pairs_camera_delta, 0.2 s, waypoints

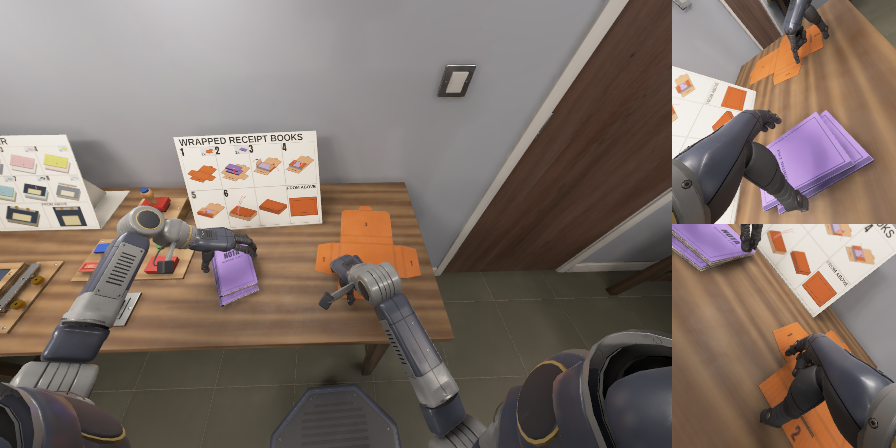R 16 170 691, -1 63 78, -45 -70 56, 65, tips 18 -9 122, 15 99 126, 6 43 74, -10 40 66, -21 38 60. L -300 108 695, 1 64 77, -91 32 -25, 96, tips 15 19 119, 21 -113 120, 4 -113 121, -13 -114 117, -27 -108 100. Base. Head -4 50. Camera 651, 0 -64 -77

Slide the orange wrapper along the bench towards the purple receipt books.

R: position x=-4 y=+8 z=+0 rotation rx=-1.1 ry=+2.0 rz=+1.6 grip=-15 thumb thumb_x=+1 thumb_y=+0 thumb_z=+0 index index_x=+2 index_y=-8 index_z=+2 middle middle_x=+0 middle_y=+0 middle_z=+0 ring ring_x=+0 ring_y=+0 ring_z=+0 little little_x=+0 little_y=+0 little_z=+0 | L: position x=+0 y=+0 z=+0 thumb thumb_x=+0 thumb_y=+0 thumb_z=+0 index index_x=+0 index_y=+0 index_z=+0 middle middle_x=+0 middle_y=+0 middle_z=+0 ring ring_x=+0 ring_y=+0 ring_z=+0 little little_x=-1 little_y=-3 little_z=-3 | base forward=+0 left=+0 turn_left=+0.0
